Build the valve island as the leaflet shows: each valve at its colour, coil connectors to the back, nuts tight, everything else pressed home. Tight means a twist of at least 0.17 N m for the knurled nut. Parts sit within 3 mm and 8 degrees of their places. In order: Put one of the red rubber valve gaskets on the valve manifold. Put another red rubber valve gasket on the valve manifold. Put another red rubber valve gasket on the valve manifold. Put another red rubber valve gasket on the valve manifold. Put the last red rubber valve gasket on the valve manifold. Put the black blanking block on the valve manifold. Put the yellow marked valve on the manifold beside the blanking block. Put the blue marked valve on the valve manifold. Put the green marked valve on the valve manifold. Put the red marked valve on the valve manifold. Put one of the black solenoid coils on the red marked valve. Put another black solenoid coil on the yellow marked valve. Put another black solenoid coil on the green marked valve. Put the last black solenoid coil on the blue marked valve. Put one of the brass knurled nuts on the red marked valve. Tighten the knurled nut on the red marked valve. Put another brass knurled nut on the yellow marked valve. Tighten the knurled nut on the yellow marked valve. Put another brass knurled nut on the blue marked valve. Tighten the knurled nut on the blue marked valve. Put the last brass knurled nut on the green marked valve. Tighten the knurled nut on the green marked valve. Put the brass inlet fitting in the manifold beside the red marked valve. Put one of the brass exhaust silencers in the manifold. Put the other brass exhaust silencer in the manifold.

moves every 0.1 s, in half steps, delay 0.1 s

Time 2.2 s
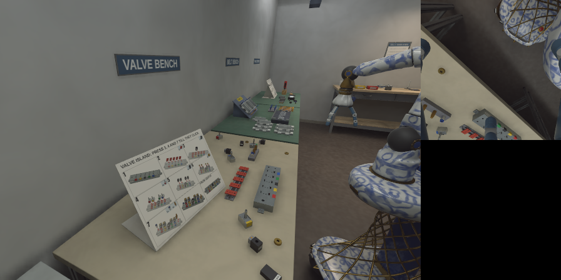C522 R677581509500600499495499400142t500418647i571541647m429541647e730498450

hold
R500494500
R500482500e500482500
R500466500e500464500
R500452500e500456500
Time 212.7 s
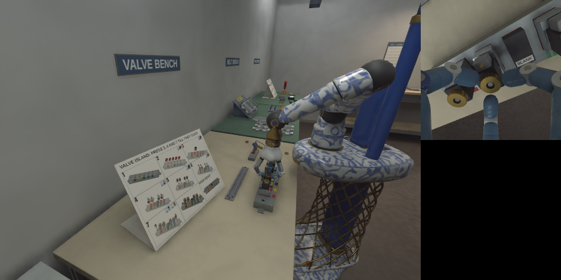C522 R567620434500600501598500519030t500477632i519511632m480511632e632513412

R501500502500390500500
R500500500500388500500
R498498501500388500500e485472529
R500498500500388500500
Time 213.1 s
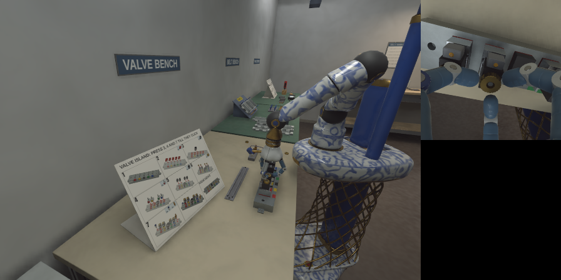C522 R567620434500600501554500584030t500477632i519511632m480511632e629507418

R500500500500388500500
R501500502500388500500
R501498502500388500500
R500498500500390500500e482480532
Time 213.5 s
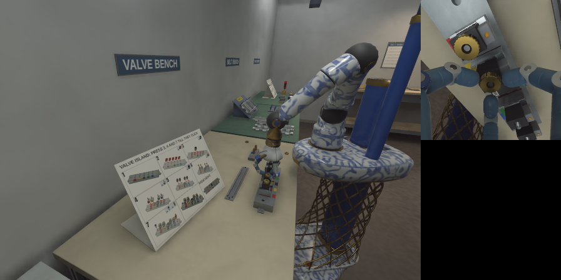C522 R567620434500600501473499596030t500477632i519511632m480511632e625501425

R498500501500388500500
R500502500500394500500
R500500500500434500500
R500500500
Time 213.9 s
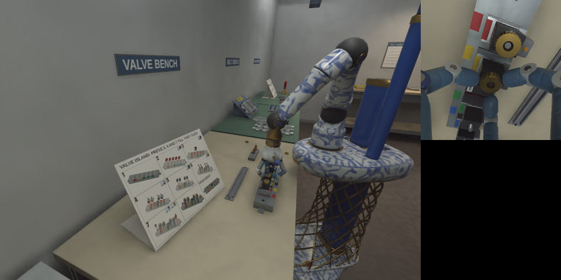C522 R567620434499600501414499550030t500477632i519511632m480511632e621496432

hold
R500500500499500498500
hold
hold
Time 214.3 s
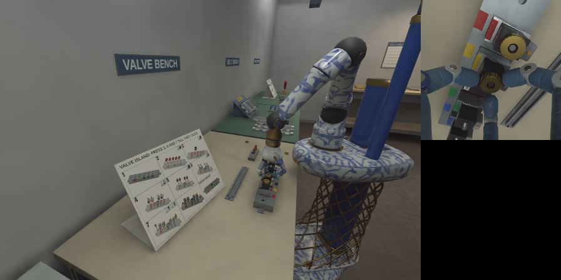C522 R567620434500600501412500547030t500477632i519511632m480511632e620496433

Rt500503500i498499500m502499500
Rt500505500i496497500m507496500
Rm504498500
Rt500504500i496497500m504498500
Rt500503500i496498500m504498500
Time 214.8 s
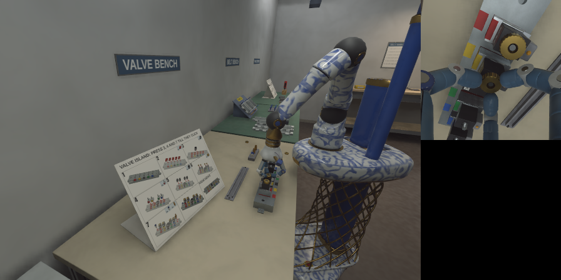C522 R567620434500600501412500547022t500481632i517509632m484509633e620496433

Rt500502498i495498497m505497497
R500500500500502500500
R501502502500516500500
R501504502500530500500t500501499
R501506502500542500500
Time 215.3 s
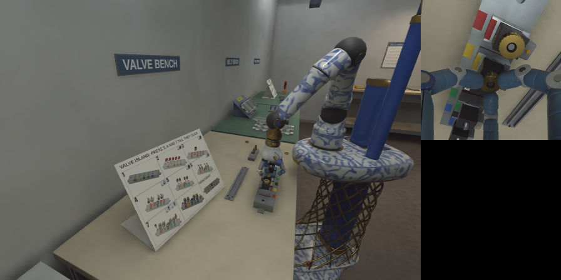C522 R567620434500600501414500551019t500482631i516508632m486509632e620496433

R501506502500550500500t500502499e509514477
R503506501500554500500t500503499i493500497m503495497
R503506501500552500500i493501498m502495498
R503506503502546499500t500502500i494502499m501494499
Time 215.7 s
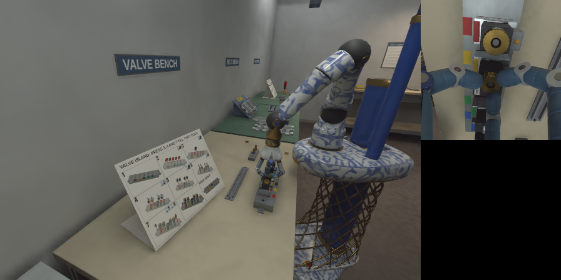C522 R567620434500600500436500577020t500481631i517506631m487511632e622498430

R503506501502538499500m500494499
R503506501500524500500i493503499
Ri492502498m502495498
hold
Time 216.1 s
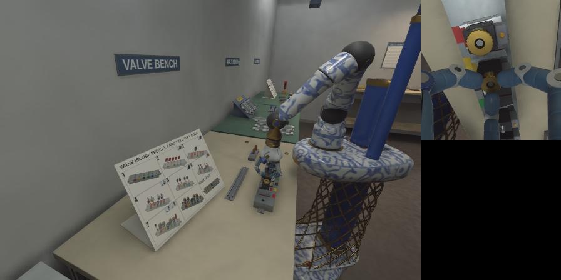C522 R567620434500600500458500591020t500481631i517507632m486509631e624499427

hold
R503506501502530499500
R503506501502554499500
R503506501500540500500i493503498m501495499
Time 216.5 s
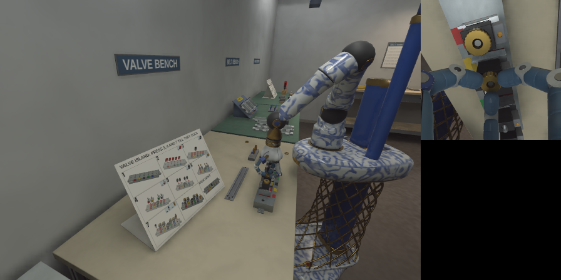C522 R567620434500600501466499594020t500481631i517507632m486509631e624499427

R503506501500516500500
hold
hold
R500502500i495500499m501498500
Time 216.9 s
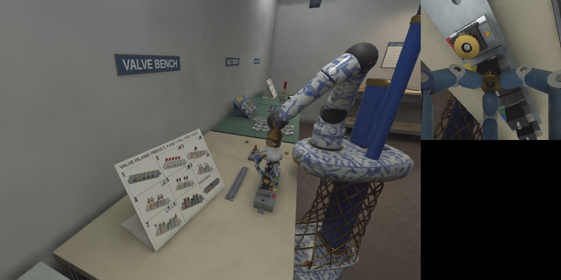C522 R568620434499600501484499599020t500481631i516509631m486507631e625500425

R497498499500498500500t500501500i498500500m500499500
R497498499500484500500t500499500i501500500m500501500
R498498501500464500500t500498500i502500500m499501500
R500500500500434500500t500497500i503500500m499501499e490490514
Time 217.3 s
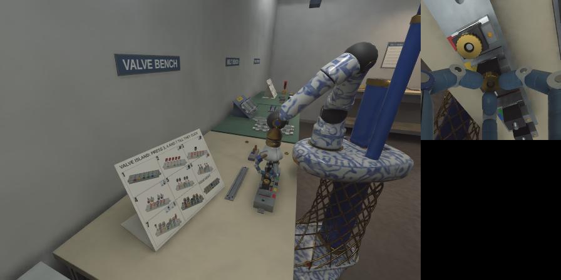C522 R567620434499600501475499597020t500481631i515510632m484507632e625500426

R500500500500410500500i503501500m498501499
R500502500500398500500t500498500m497502500
R500502500500404500500m497503501
R500500500500440500500t500499501i501501501
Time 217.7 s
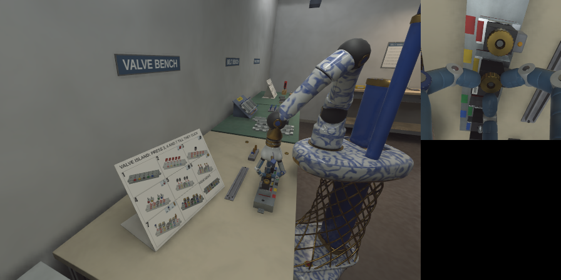C522 R567620434499600501421499561026t500478632i519510632m483509631e622497431

R500500500t500499501m498502501
hold
hold
Rt500503500i498499500m502499500
Rt500506500i496498500m504498500
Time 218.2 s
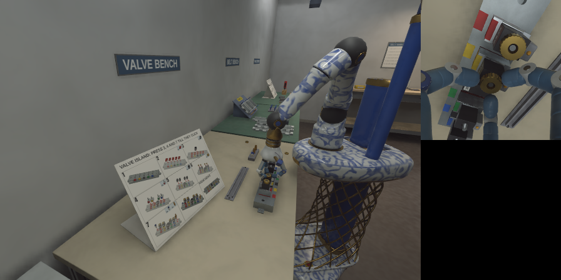C522 R567621434499600500412499547029t500477632i519511633m480511632e620496433

hold
Rt500504500i496497500m504498500
Rt500498500i496497500m504498500
Rt500499500i499500500m501500500
Rt500503498i495497496m504498497
R501502502502512499500m504498497
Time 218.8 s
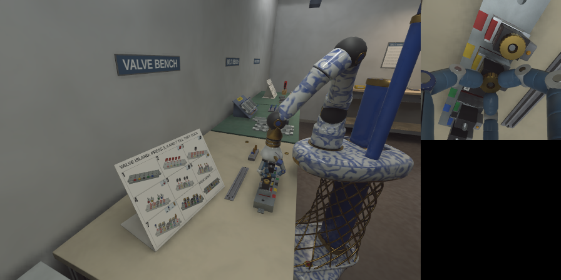C522 R567620434499600500412499547021t500481633i516509634m485509633e620496433

R501504502502524499500t500504498m505497497
R501504502500534500500
R501506504500542500500m503497498
R501506504500546500500i493499497
